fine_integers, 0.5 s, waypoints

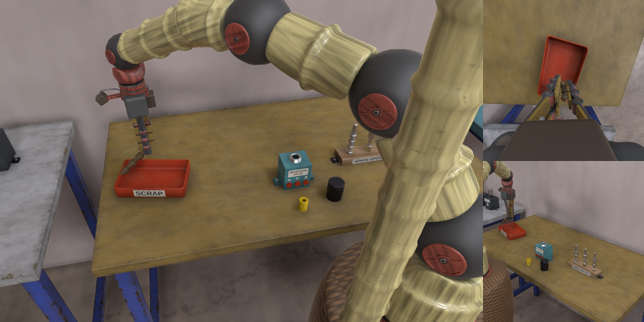R 665 411 970, -2 0 -100, -100 3 2, 11. Camera -191 394 1610, 72 -22 -65, -30 -95 -2
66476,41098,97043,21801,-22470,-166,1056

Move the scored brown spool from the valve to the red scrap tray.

66747,41073,91065,21986,-22564,-309,0
